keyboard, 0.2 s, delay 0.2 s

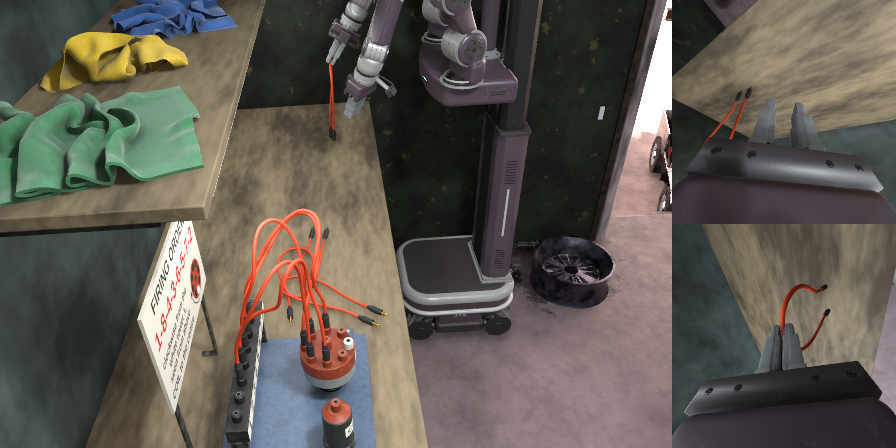R -57 688 1886, -51 86 0, 86 51 -4, 6. L 4 761 1632, -31 92 24, -62 -1 -78, 24. Base. Camera 1831, -3 58 81, 100 6 0

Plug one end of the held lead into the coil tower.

R> f12 x6 L> f7 w8 i1 e1 z39
